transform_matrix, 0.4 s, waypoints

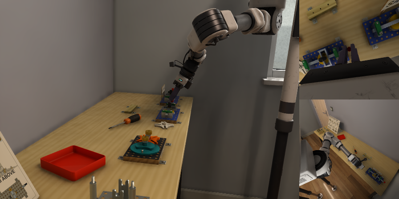R 604 40 62, 45 7 -89, 13 -99 -1, 12. Base. Camera 108 1233 350, 45 -87 -23, -89 -46 3
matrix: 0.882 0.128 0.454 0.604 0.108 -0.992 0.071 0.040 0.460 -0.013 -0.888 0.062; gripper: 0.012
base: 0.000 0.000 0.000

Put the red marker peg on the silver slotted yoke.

matrix: 0.881 0.128 0.455 0.604 0.108 -0.992 0.071 0.040 0.460 -0.013 -0.888 0.057; gripper: 0.030
